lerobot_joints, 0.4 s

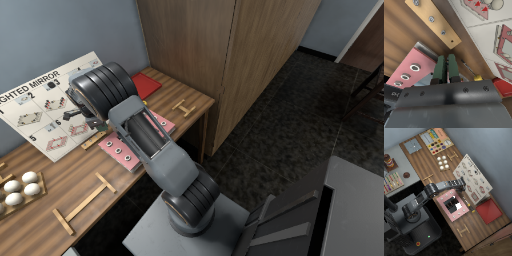R joints 5 41 87 0 52 -63, 577 -48 846, 0 0 -100, 84 -54 -1, 8. Torso joints 435. Base. Head -55 53. Camera -17 105 1454, 35 -50 -80, -82 -57 0
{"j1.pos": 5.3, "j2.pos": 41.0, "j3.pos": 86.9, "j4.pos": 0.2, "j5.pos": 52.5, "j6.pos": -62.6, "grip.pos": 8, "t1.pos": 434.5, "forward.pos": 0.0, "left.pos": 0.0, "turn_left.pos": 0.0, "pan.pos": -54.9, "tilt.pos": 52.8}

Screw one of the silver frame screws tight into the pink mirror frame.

{"j1.pos": 6.4, "j2.pos": 37.7, "j3.pos": 91.2, "j4.pos": 0.1, "j5.pos": 51.4, "j6.pos": -98.7, "grip.pos": 0, "t1.pos": 434.5, "forward.pos": 0.0, "left.pos": 0.0, "turn_left.pos": 0.0, "pan.pos": -54.8, "tilt.pos": 52.8}
